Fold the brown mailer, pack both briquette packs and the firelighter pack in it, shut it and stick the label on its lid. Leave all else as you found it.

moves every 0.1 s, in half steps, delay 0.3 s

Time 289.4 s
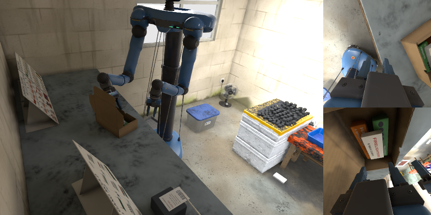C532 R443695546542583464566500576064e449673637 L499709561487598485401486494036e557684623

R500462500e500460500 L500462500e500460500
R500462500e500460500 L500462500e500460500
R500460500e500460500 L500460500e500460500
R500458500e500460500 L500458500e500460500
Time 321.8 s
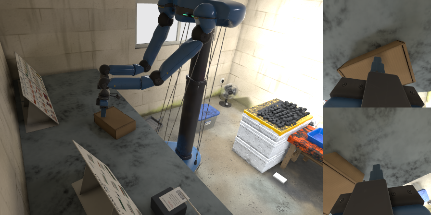C532 R410702596489599502481496598000e483648638 L421702539490599494481504598000e505635554

B502515478
B501507489
hold
hold
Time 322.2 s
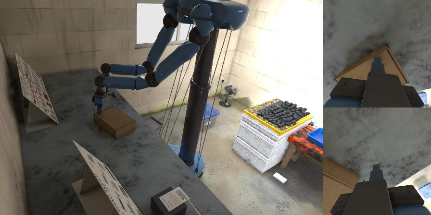C532 R410702603489599504495496600000e489648635 L414702545490599495495504600000e499635549

hold
hold
hold
hold
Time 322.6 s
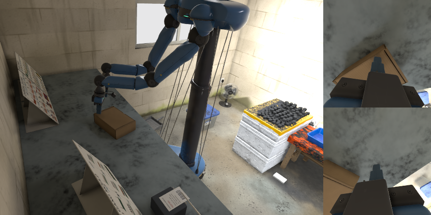C532 R411702605489599504497496600000e490648635 L413702547490599495497504600000e499635549

hold
hold
hold
L524490450482496500526
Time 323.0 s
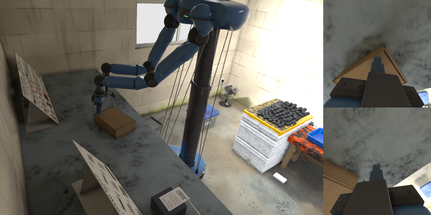C532 R411702605489599504497496600000e490648635 L413702546490599495497504600000e499635549

L549482399465492500500
L564486382461490501500
L568490381461490501500
L575498387461490499500
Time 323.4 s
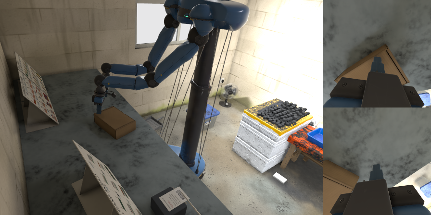C532 R411702605490599504497496600000e490648635 L415701542490599489495510599000e501637548

L578502391461490499500
L582506399461492499500
L586506402462492497500
L592504403464490495500
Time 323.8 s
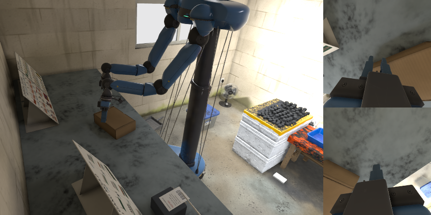C532 R411702605489599504497496600000e490648635 L429699517491592461488538592026e514646545

L597502408464490495500
L598502411464492495500
L599500413466492494500
L601498416469490492500
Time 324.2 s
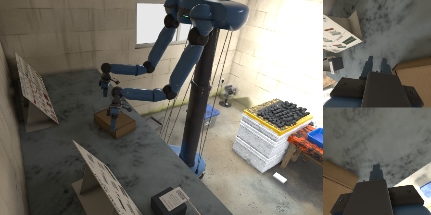C532 R411702605490599504497496600000e490648635 L448700495496578437484561577026e529653544

L600496417467490492500
L602494420467492492500
L603492422469492492500
L603490424471494493500
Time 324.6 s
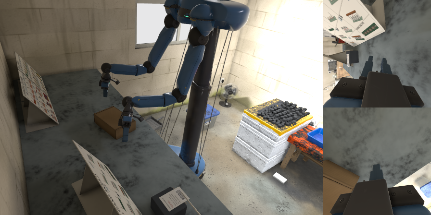C532 R411702605489599504497496600000e490648635 L469700475503560420482579559026e544656544

L605490425471494491500
L606490427473494491500
L607490432477496492500
L608488436480498491500
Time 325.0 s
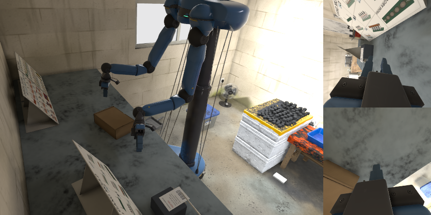C532 R411702605489599504497496600000e490648635 L491699458511540409484591538026e555658546

L608486438482498491500
L609490440483500492500
L606494437487504493500
L596506429494510492500
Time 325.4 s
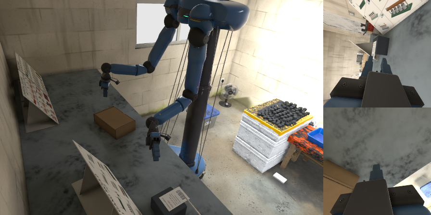C532 R411702605489599504497496600000e490648635 L515696442515523404490597521026e561658550

L578518424500516492500
L547518452
L518508486
L504502501500500500500
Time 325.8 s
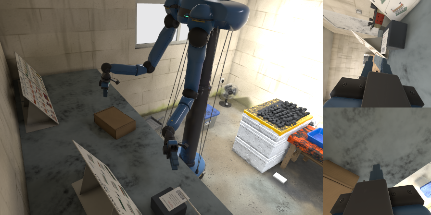C532 R411702605489599503497496600000e490648635 L537695427513513402496599513026e561658552

hold
hold
hold
hold
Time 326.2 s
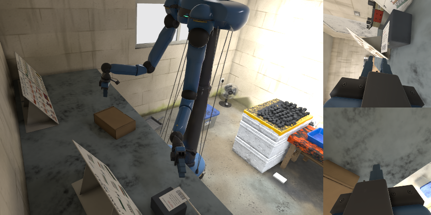C532 R411702605489599504497496600000e490648635 L543698421508514401499599514026e559658550

L500500498
L505498497
L505496497
hold
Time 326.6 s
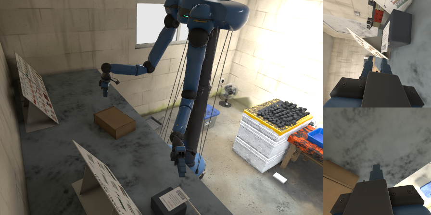C532 R411702605489599504497496600000e490648635 L543698421508514401499599513026e559658549

hold
hold
L500522482500506500500
L501546463500512500500
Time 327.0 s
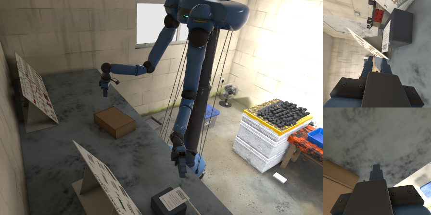C532 R411702605489599504497496600000e490648635 L543697421508513401499599513026e559658549

L499542454500510500500
L497526454
L497514454
L499510454502500500474
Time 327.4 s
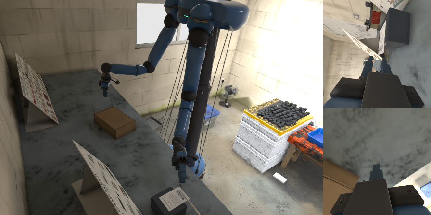C532 R411702605489599504497496600000e490648635 L544703416503513401499599513026e558658544

L499506469
L501502488
hold
hold
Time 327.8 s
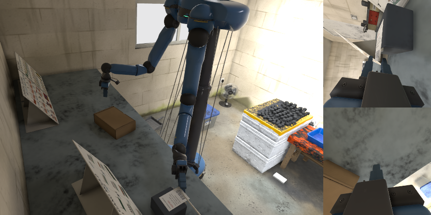C532 R411702605489599504497496600000e490648635 L543706405502513401499599513026e555656531

hold
hold
hold
hold
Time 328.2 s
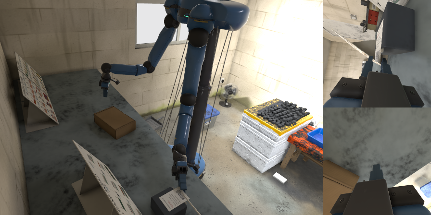C532 R411702605489599504497496600000e490648635 L543707405502514401499599514026e555656529

hold
hold
L500488502
L499472504
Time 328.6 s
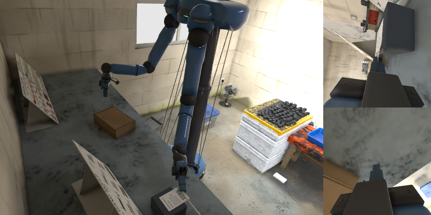C532 R411702605489599504497496600000e490648635 L543707405502513401500599513001e555656529

L500456508
L501440515
L501438513500500500500
L500464508
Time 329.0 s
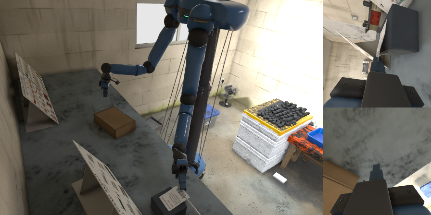C532 R411702605489599504497496600000e490648635 L543703405502514401500599514000e555656531

hold
hold
R504494483497492497500 L460500529498506500500
R508488467493484496500 L420498565497514497500
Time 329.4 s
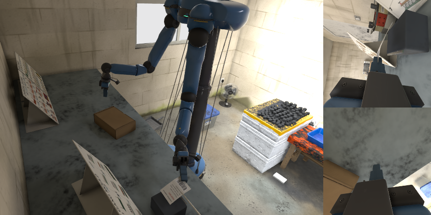C532 R411702605489599504497496600000e490648635 L543693408502514401500599514000e557657539

R509484463491482496500 L407496578495516497500
R510484466491484494500 L407496578495518497500
R511486464491484494500 L407500578497520497500
R511486462491482496500 L407502578497520497500
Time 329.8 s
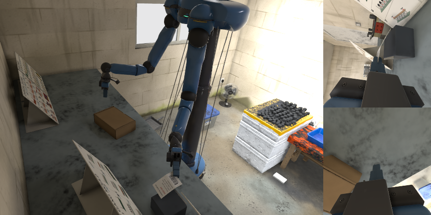C532 R412701600491600500489499599000e490648634 L532693416496513401502599513000e558658544

R511486462491482496500 L408502581497520497500
R511484462491482496500 L412504583497522497500
R511484464489482493500 L413500586497524497500
R510484466489482493500 L416498591499526498500
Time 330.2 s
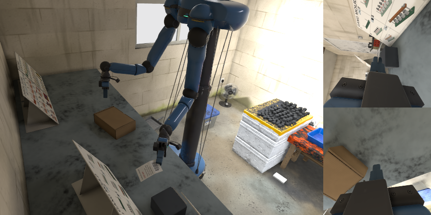C532 R414697592496600492476507597000e488647632 L511693434483510402506599509000e562657553

R510486466491484496500 L419498596499528498500
R511484464491484496500 L423498596499530498500
R513484462491482496500 L428498602499532498500
R513484464491482496500 L431496605499532498500
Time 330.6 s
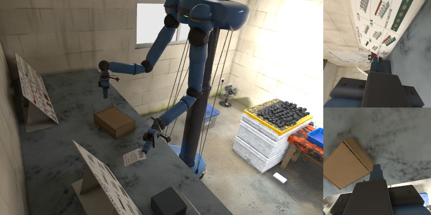C532 R417694584502599484463515592000e486645630 L493693453466509407509599507000e568657557

R512484466491482496500 L437496608499534498500
R512482466491482496500 L440494609499536498500
R513484464489484495500 L444494612500536498500
R513484464489484495500 L447492615500538498500
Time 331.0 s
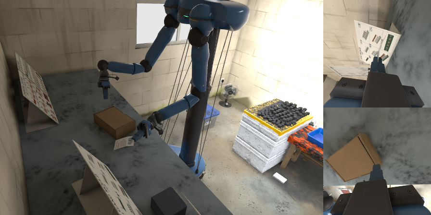C532 R419691576507597478452523585000e484644628 L477693476446510417513599503000e575656557

R512482466490482498500 L451492618499538498500
R514482466490482498500 L453492618499538498500
R515484465491484496500 L456494621501538496500
R513482464491484496500 L460498622501538496500
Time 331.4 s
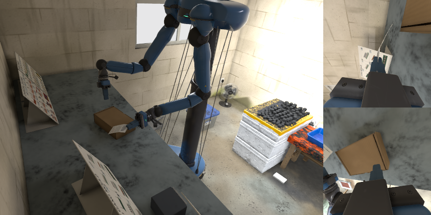C532 R422687568513595472442531576000e482642625 L466692501426511434515599499000e582655553

R512482466489482495500 L462502622499540496500
R513484470491484496500 L466504613499536496500
R509488482494490499500 L480502571499524496500
L493500527
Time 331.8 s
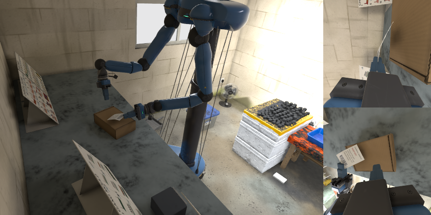C532 R425683560520592467434537565000e480639622 L457691528411513457517598495000e584654547

hold
R500500500
hold
hold
